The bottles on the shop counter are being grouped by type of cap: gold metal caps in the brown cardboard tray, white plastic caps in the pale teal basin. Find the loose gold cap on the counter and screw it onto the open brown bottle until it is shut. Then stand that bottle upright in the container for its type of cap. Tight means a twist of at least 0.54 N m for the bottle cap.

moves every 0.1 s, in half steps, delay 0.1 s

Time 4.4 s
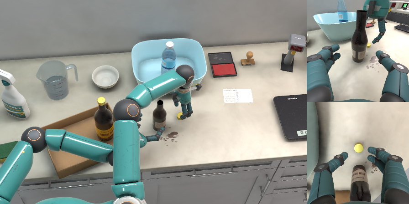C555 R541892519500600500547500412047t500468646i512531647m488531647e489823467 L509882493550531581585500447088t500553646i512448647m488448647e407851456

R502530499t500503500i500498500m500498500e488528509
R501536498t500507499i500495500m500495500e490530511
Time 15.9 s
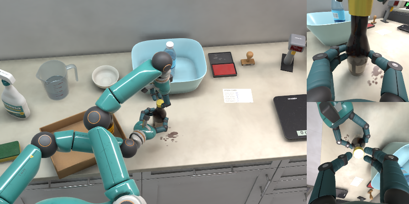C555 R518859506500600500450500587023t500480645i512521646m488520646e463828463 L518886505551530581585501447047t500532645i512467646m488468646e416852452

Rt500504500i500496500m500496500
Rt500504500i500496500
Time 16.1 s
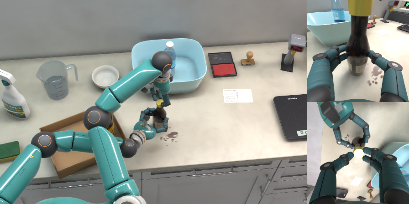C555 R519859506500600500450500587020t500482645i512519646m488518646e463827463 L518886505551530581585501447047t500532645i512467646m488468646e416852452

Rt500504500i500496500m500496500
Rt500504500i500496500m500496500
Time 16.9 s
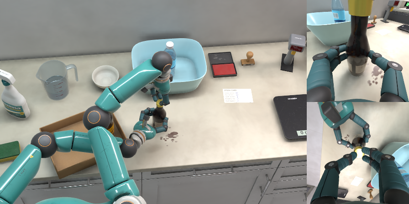C555 R519859506500600500450500587010t500490646i512517647m488518647e463827463 L518886505551530581585501447047t500531645i512467647m488468646e416852452

Rt500510495i500490497m500491497
R499508504t500520489i500482493m500483493
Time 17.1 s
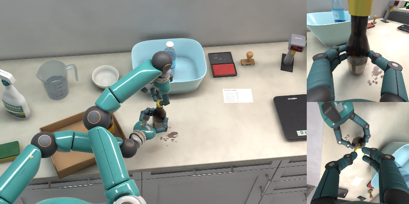C555 R519859506500600500450500587011t500490645i512517647m488518647e463827463 L518886505551530581585501447047t500531645i512467647m488468646e416852452

R501514502t500527484i500478490m500478490
R501520502
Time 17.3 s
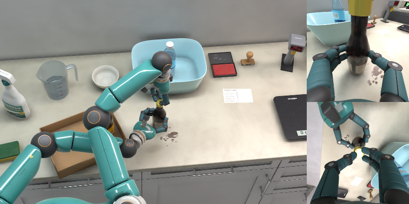C555 R518859506501600501450500587010t500490645i512516647m488517647e463827463 L518886505551530581585501447047t500532645i512467647m488468646e416852452

R501526504
R501530504
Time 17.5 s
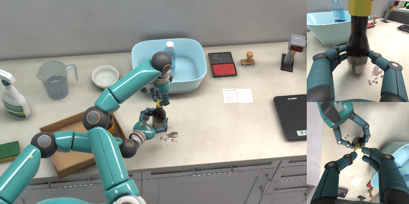C555 R518859506501600501450499586010t500490645i512516647m488518647e463827463 L518886505551530581585501447047t500532645i512467647m488468646e416852452

R501534504
R501536504
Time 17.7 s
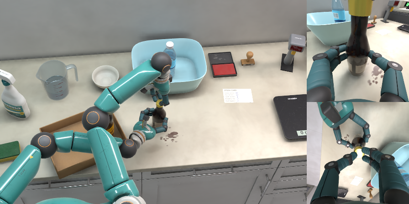C555 R518859506501600502450499586010t500490645i512517647m488518647e463827463 L518886505551530581585501447047t500532645i512467647m488468646e416852452

R502538506
R502538506497506503500 Lt500472491
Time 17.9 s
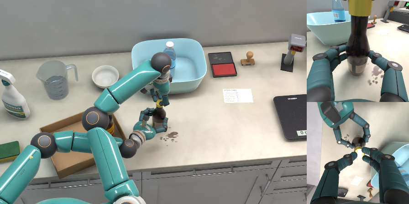C555 R518859506501600502450499586010t500490644i512517647m488518646e462827463 L518886505551530581585501447047t500532645i512467647m488468646e416852452

R502538506497514503500
R502538506497520503500
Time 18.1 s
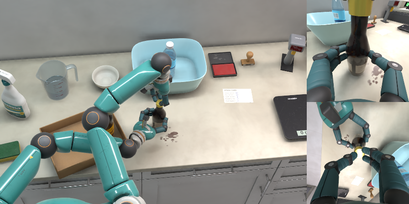C555 R518859506501600502452499588010t500491644i512517647m488518646e463828463 L518886505551530581585501447047t500532645i512467647m488468646e416852452

R502538506497522503500
R502538506499524502500
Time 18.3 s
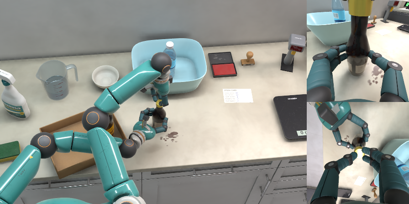C555 R518859505501600502458499591010t500491644i512517647m488519646e463828463 L518886505551530581584501447047t500532645i512467647m488468646e416852452

R502538506498526501500
R503538505496520501500
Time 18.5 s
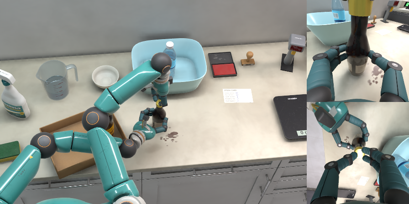C555 R518859505501600502465498594010t500491644i512517647m488519647e463828463 L518886505551530581584501446047t500532645i512467647m488468646e416852452

R504538507497514503500
R504538507499512502500
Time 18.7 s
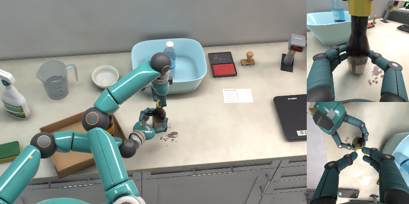C555 R518859505501600502470499595010t500491644i512517647m488519646e462829463 L518886505551530581584501446047t500532645i512468647m488468646e416852452

R504540507498512501500
R504538507496512501500
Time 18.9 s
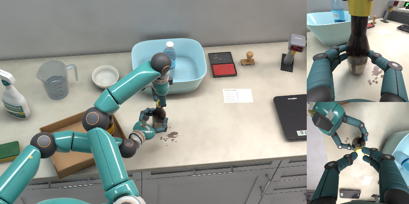C555 R518859505501600502473498596010t500491644i512517647m488519646e462829463 L518886505551530580584501446047t500532645i512467647m488468646e416852452

R506538507497512503500
R503504505500500500500 L503504505500500500500
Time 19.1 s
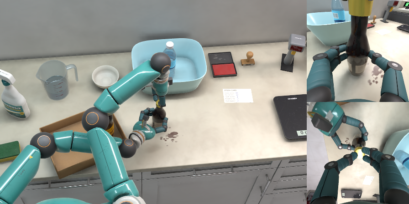C555 R518859505501600501475499597010t500491644i512517647m488519646e462829463 L518886505551530580584501446047t500532645i512467647m488468646e416852452

hold
hold
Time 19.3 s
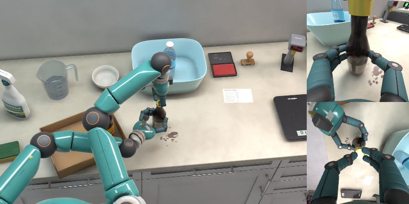C555 R518859506501600502474499596010t500491644i512517647m488519647e463829463 L518886505552530580584501446047t500532645i512467647m488468646e415853452

hold
hold
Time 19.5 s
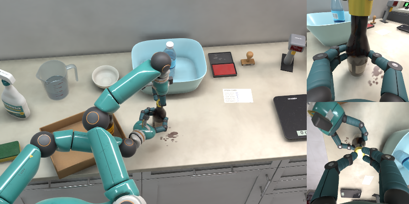C555 R518859506501600502474499597010t500491644i512517647m488519647e462829463 L518886505552530580584501446047t500532645i512467647m488468646e415852452

Rt500525485
Rt500517490i500484493m500483493
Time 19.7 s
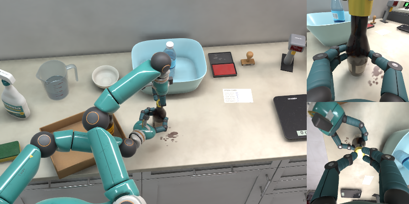C555 R518859506501600502474499597010t500491644i512517647m488519647e462829463 L518886505552530580584501446047t500532645i512467647m488468646e415852452

Rt500497498i500500498m500498498e499494498
Rt500479501i500513500m500511500
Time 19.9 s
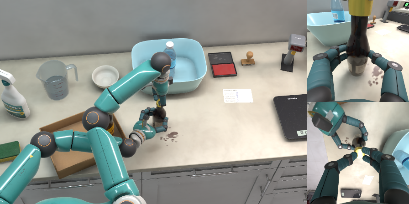C555 R518859506501600502474499597010t500490644i512516646m488519646e462828463 L518886505552530580584501446047t500532645i512467647m488468646e415852452

Rt500475501i500517500m500515500
Rt500476502i500516501m500516501
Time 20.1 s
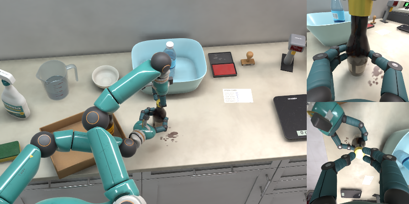C555 R518859506501600502475499597033t500476645i512525646m488526646e462828463 L518886506552530580584501446047t500532645i512467647m488468646e415852452

Rt500489500i500508500m500508500
Rt500497500m500502500
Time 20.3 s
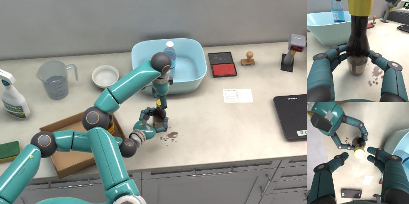C555 R518859506501600502475499597049t500466645i512532646m488532646e462828463 L518886506551530580584501446047t500532645i512467647m488468646e416852452

hold
Re497492495
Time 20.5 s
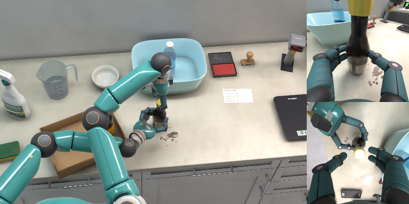C555 R518859506501600502475499597051t500465645i512533646m488533646e462828463 L518886506551530580584501446047t500532645i512467647m488468646e416852452

R501500502
R501490502e505480495
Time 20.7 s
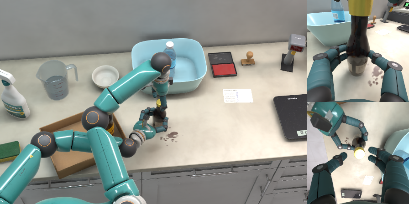C555 R518859506501600502475499597051t500465645i512533646m488533646e462827463 L518886506551530580584501446047t500532645i512468647m488468646e416852452

R502480501e506472490
R510460499e517456487
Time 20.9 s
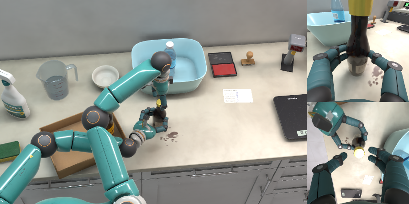C555 R518858506501600501475499597051t500465645i512533646m488533646e462826462 L518886506551530580584501446047t500532645i512468647m488468646e416852452

R524444498e535436483
R555450496e556446492
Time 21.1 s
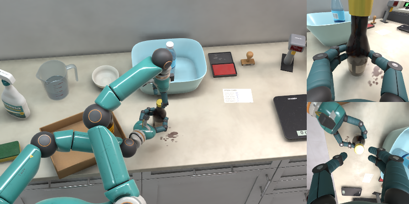C555 R520853506501600501475499597051t500465645i512533646m488533646e464821461 L518886506551530580584501446047t500532645i512468647m488468646e416852452

R583464493e573466504 L500504500
R599476493e585478509 L498498492
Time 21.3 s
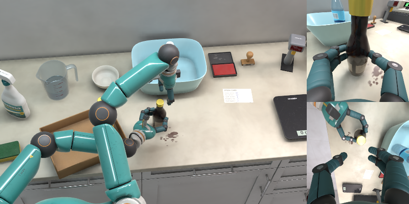C555 R527847505501600501475499597051t500465645i512533646m488533646e470814459 L518886506551530581584501446047t500532645i512468647m488468646e416852452

R601478492 L493488481
R594478490 L486472462498504501500
